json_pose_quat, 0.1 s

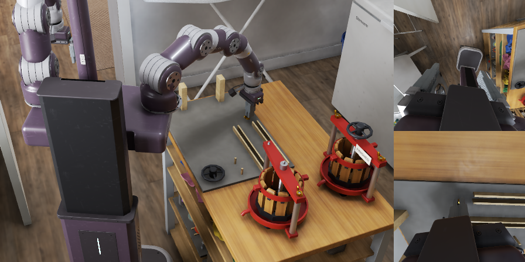R 454 -491 48, 1 0 -100, -78 -62 -1, 3. L 347 225 340, 0 0 -100, 0 -100 0, 94. Base. Camera -1302 -405 1408, 77 6 -64, 8 -100 1
{"right": {"position": [0.454, -0.491, 0.048], "rotation": [0.000, -0.900, 0.436, -0.006], "gripper": 0.003}, "left": {"position": [0.347, 0.225, 0.340], "rotation": [0.000, -1.000, 0.000, 0.001], "gripper": 0.094}, "base": [0.000, 0.000, 0.000]}

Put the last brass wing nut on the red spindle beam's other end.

{"right": {"position": [0.438, -0.490, 0.086], "rotation": [0.000, -0.872, 0.490, -0.006], "gripper": 0.000}}
